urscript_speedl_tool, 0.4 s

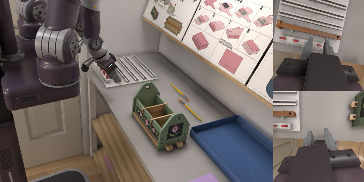R -63 612 1077, 38 88 27, 60 -1 -80, 34. L -131 610 1288, 50 83 24, 46 -1 -89, 33. Base. Camera 734, 4 53 85, 100 -7 0

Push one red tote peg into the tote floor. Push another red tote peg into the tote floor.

speedl(in_tool([0.035, -0.273, 0.069, -0.13, -0.03, 0.25]), a=5) # right
rq_move(164) # right
speedl(in_tool([-0.062, -0.250, 0.036, -0.03, -0.38, 0.08]), a=5) # left
rq_move(165) # left
set_base([0.000, 0.000, 0.000])
